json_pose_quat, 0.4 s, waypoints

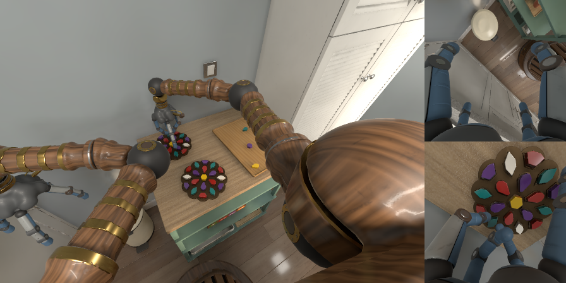R 846 -204 55, 0 0 -100, 12 99 0, 22, tips 0 -27 179, 149 0 155, 0 14 179, 25 0 126. L 604 329 119, 0 0 -100, 0 -100 0, 195, tips 0 110 179, 110 0 179, 0 -110 179, -110 0 179. Base. Head -32 46. Camera 108 -43 714, 59 -37 -72, -53 -85 0
{"right": {"position": [0.846, -0.204, 0.055], "rotation": [0.000, -0.062, -0.998, 0.001], "gripper": 0.022, "thumb": [0.000, -0.027, 0.179], "index": [0.149, 0.000, 0.155], "middle": [0.000, 0.014, 0.179], "ring": [0.025, 0.000, 0.126]}, "left": {"position": [0.604, 0.329, 0.119], "rotation": [0.001, -1.000, 0.000, 0.001], "gripper": 0.195, "thumb": [0.000, 0.110, 0.179], "index": [0.110, 0.000, 0.179], "middle": [0.000, -0.110, 0.179], "ring": [-0.110, 0.000, 0.179]}, "base": [0.000, 0.000, 0.000], "head": [-0.557, 0.802]}

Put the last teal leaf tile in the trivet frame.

{"right": {"position": [0.819, -0.219, 0.071], "rotation": [0.003, -0.062, -0.998, 0.000], "thumb": [0.000, -0.027, 0.180], "index": [0.148, 0.000, 0.155], "ring": [0.026, 0.000, 0.125]}, "left": {"position": [0.604, 0.328, 0.120]}}
